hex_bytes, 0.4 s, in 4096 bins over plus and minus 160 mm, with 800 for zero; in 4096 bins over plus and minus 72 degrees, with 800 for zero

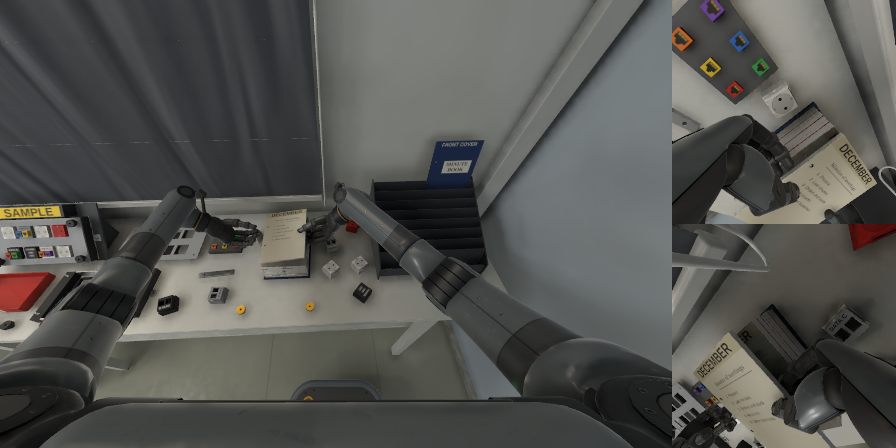R -114 605 466, -97 11 -22, 9 99 10, 0, tips 17 39 123, 24 56 124, 6 54 124, -13 52 120. L -282 601 469, 100 7 5, 7 -100 0, 16, tips 17 -31 124, 25 -63 125, 6 -62 125, -14 -63 121. Base. Head 0 50. Camera 722, 0 77 64, 100 0 0

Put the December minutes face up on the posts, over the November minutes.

7F584D8097FA8017F4FFF800800800800800800800800800800800800800800800800800800D5C800800800800800800800800800800800800800800800800800
